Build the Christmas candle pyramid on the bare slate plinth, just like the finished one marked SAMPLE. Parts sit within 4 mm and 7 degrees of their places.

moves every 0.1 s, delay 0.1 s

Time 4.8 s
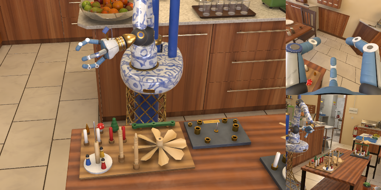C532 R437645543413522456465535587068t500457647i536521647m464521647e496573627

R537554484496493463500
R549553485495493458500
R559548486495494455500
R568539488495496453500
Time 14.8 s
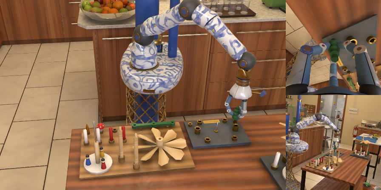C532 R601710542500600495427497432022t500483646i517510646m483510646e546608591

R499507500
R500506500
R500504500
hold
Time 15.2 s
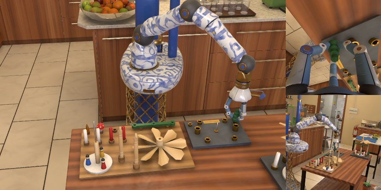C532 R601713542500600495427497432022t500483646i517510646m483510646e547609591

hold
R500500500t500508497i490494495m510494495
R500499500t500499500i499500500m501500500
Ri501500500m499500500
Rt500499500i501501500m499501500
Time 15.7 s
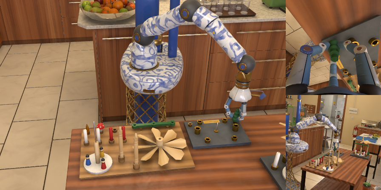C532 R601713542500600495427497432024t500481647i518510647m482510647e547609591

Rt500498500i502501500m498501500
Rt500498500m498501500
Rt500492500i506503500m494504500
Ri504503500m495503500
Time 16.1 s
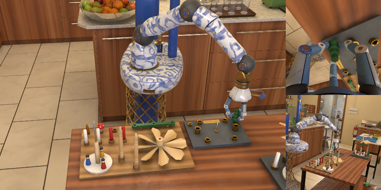C532 R601713542500600495427497432029t500479647i520511647m480512647e547609591

Rm497502500
hold
R500499500t500498500i502501500m499501500
R500494500t500492500i507504500m494504500
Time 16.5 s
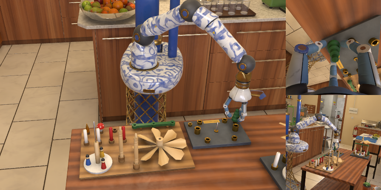C532 R601713542500600495427497432040t500472647i524514647m476514647e547609591

R500487500t500490500i509505500m491505500
R500478500
R499471500
R497468500500501500500
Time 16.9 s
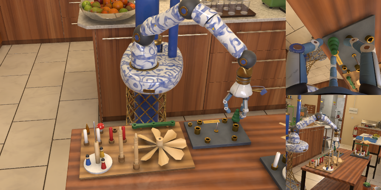C532 R601706542500600495427497432058t500463647i532519647m468519647e546607592

R493469499499502500500
R481474498497504499500
R467480498495506497500
R454488497492508496500
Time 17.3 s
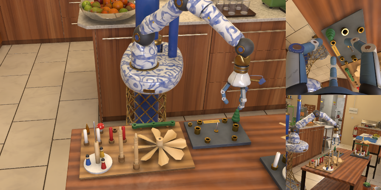C532 R595694541502600492424496435060t500462647i533519647m467519647e540599596

R448494496490509495500
R446497497489510494500
R445499497489511494500
R444501496490511495500
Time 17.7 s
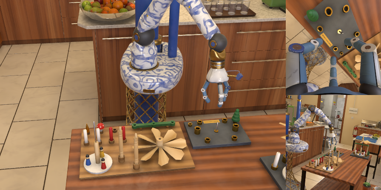C532 R570691539509596474414494449060t500462647i533519647m467519647e524583607

R445502496491511496500
R446502496493512497500
R446502496496512497500
R446502496499512497500
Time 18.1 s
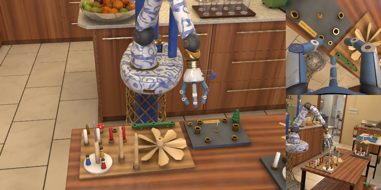C532 R549692536510592463407495463060t500462647i533519647m467519647e517579612

R446502495500512498500
R446502495500512498500
R447501495501512498500
R446501495501513498500
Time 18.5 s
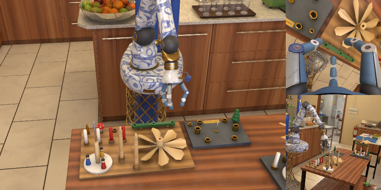C532 R525693534507592461402499481060t500462647i533519647m467519647e508577614

R446502495501513498500
R447502494504512498500
R447502494506511498500e480503489
R446502494508511498500e480505486
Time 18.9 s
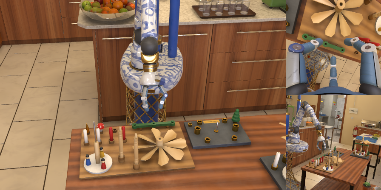C532 R502693531503593464400503499060t500462647i533519647m467519647e500577612

R446502494510511498500
R446502494512510499500
R446502493512510499500
R446504493511509499500
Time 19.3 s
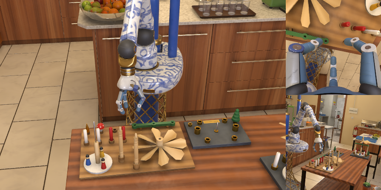C532 R478694529501598479401505515060t500462647i533519647m467519647e492580604

R447505494510508499500
R452507495507507499500
R459508496504506500500
R471507497502504500500
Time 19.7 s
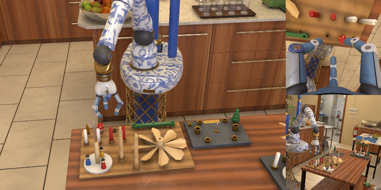C532 R456697526502600492404504527060t500462647i533519647m467519647e484587593

R483505498
R493503500
hold
R500499500
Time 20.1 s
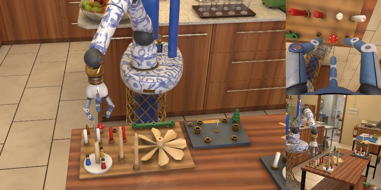C532 R450699526502600493405504530060t500462647i533519647m467519647e480590589

hold
R500501500t500503500i497498500m503499500
R500506500t500505500i495497500m504497500
R500511499t500505500m505497500
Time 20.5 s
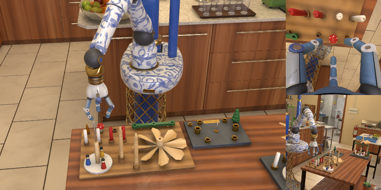C532 R450699526502600493405504530058t500463647i532518647m468519647e480590589

R500517499t500505500i495497500m504497500
R501521499t500505500i495497500m505498500
R501523499t500505500i495497500m505498500
R500523500t500505500i495497500m505498500
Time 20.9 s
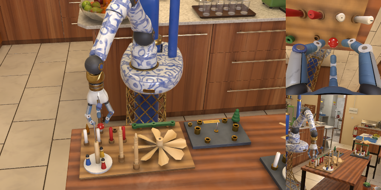C532 R450709525502600493405504530043t500471647i525515647m474515647e478594585

R500519500t500505500i495497500m504497500
R500513500t500505500i495497500m504497500
R500507501t500505500i495497500m504497500
Rt500505500i495497500m505497500
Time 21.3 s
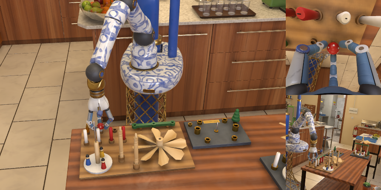C532 R450715525502600493405504530033t500476647i520512647m478513647e477597583

Rt500505500i495497500m505497500
Rt500503499i496497498m504498498
Rt500509496i488493493m512493494
Rt500515492i481489488m519489489
R500499500t500516492i479488488m520488489
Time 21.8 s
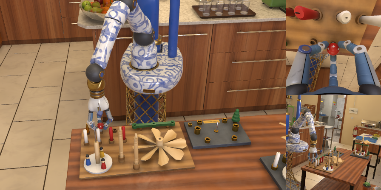C532 R450715525502600493405504530027t500478647i518510647m480511647e477597582

R500494500i480489489
R501487500499500500500i481489489
R505480500
R513477501497500500500
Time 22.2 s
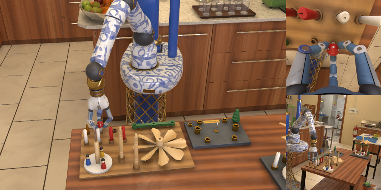C532 R450712525502600492405504530026t500480646i517510646m481511646e478596584

R528479504492499500500
R541483506488499500500
R550489507485499499500
R555494506485498498500
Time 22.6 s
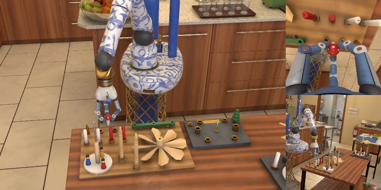C532 R461703526502598481404507528026t500480646i517510646m481511646e484587593

R555497507488498498500
R555498507493498498500
R555499506497498497500
R555499505499497497500
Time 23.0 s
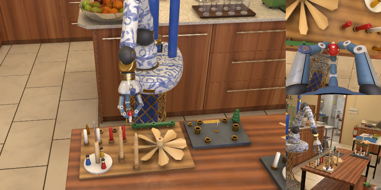C532 R488701529505593464404514523025t500480646i517510646m481511646e492580604

R555499504501497498500
R556500504503497498500
R556501504507498500500
R556501503512498501500e535507493
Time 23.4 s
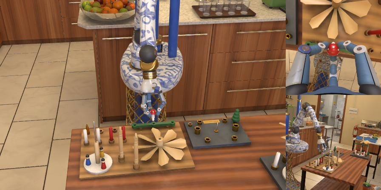C532 R509701531509593465403517520025t500480646i517510646m481511646e501580605

R556502502515498503500e535512489
R554504502515498504500e535515486
R551506503512499504500e532516486
R544508503509499503500
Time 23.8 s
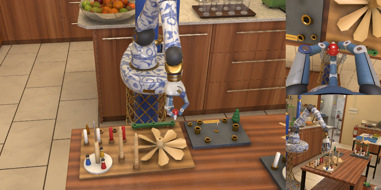C532 R534703534506599485402509520025t500480646i517510646m481511646e517584601

R530507502
R518505501502500500500
R508503501
hold
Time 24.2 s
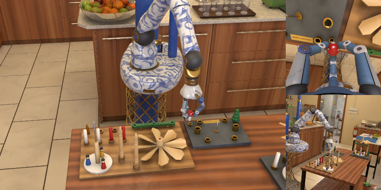C532 R548706535502600494402503520025t500480646i517510646m481511646e526589597

hold
hold
hold
R500502499501500500500
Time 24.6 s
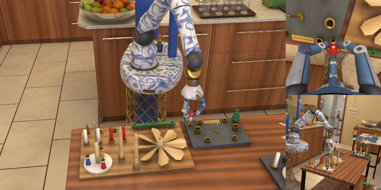C532 R548706535503600494402504520025t500480646i517510646m481511646e526590597

R501504498503500500500
R501507498504500500500
R500508499
R500508500501500500500
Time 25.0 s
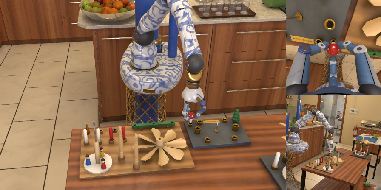C532 R549709535502600498402503520025t500480646i517510646m481511646e526592594

R500508501
R500508500
R500508500
R500506500
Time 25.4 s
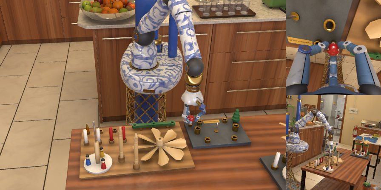C532 R549712535502600498402503520025t500480646i517510646m481511646e527594592

R499504500
hold
hold
Rt500511495i486491493m516491492
R500500499t500504499i495497498m506497498
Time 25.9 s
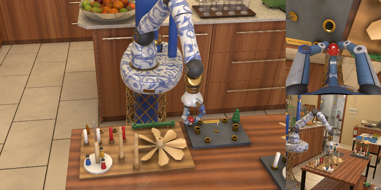C532 R549713535502600498402503520025t500480646i517510646m481511646e528594591

Rt500499500i501500500m499500500
R500500500t500499500i501501500m499501500
Rt500498500i501501500m499501500
Rt500498500i502501500m499501500
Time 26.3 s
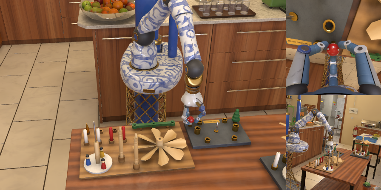C532 R549713535502600498402503520030t500477647i519511646m479512647e528594591

Rt500495500i506503500m496502500
Rt500495500m496502500
hold
R500498500t500499500i501501500m500500499
R500493500m501500500
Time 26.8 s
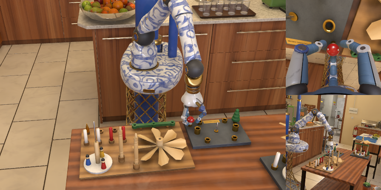C532 R549713535502600498402503520040t500472647i524514646m475514647e528594591

R499487500
R498478500499500500500
R494471499498501500500
R483472497494504499500
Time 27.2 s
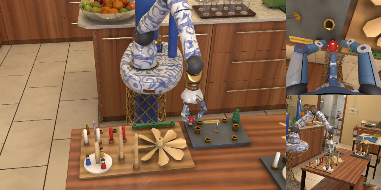C532 R548708535502600497402503520040t500472647i524514646m476514647e526592594

R471477494489506499500
R463484493486507500500
R460489493484507501500
R457493492484508503500
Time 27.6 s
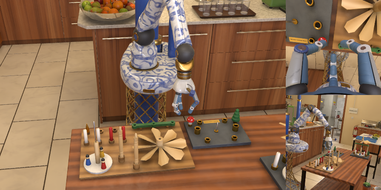C532 R537698532503598483404508527039t500472647i524514646m476514647e519584603

R455495491485510504500
R451496489488511504500
R448497488491512504500
R446497487495512502500
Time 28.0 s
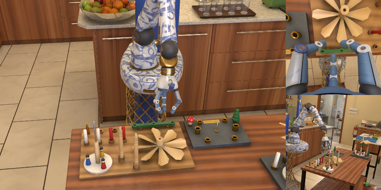C532 R517695527495592462408511538039t500472647i524514646m476514647e516580609

R445497487498512501500
R444496486499512500500
R446497487500512499500
R446497487500511497500
